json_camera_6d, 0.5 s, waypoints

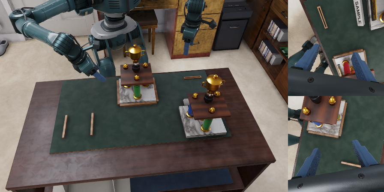R -188 -95 958, 44 40 81, 47 66 -58, 70. L 210 -228 1073, 1 65 76, -42 69 -59, 70. Base. Camera 925, -1 -66 -76
{"right": {"position": [-0.188, -0.095, 0.958], "rotation": [0.765, -0.637, -0.097, 0.475, 0.659, -0.584], "gripper": 0.070}, "left": {"position": [0.210, -0.228, 1.073], "rotation": [0.909, 0.312, -0.275, -0.416, 0.692, -0.589], "gripper": 0.070}, "base": [0.000, 0.000, 0.000]}

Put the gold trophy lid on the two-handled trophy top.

{"done": true}
